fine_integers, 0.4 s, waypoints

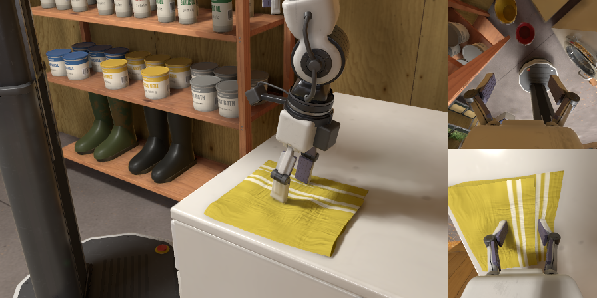R 405 -519 864, -12 15 -98, 74 67 1, 60. L 563 248 986, 0 0 -100, 0 -100 0, 96. Camera 214 -1146 1252, 12 89 -44, 99 -16 -4
40527,-51899,86435,-12100,-27146,-1285,6006,56309,24793,98604,-31410,2,24,9600

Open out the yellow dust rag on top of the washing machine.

32266,-55498,85959,-12142,-26911,-1200,5903,56351,24771,98611,-31404,-3,7,9600
